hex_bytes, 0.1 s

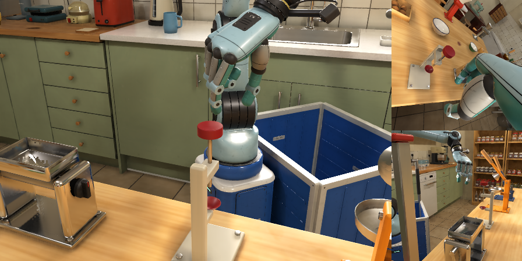R 62 236 643, -13 98 12, -80 -3 -59, 35, tips 18 17 148, 18 90 149, 7 52 88, -12 48 79, -25 46 71. Camera 1279, -1 41 91, 100 1 0

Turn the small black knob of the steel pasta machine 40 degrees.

78E9008447DD7B4798CA4800829800801816800800800800800800800800800800
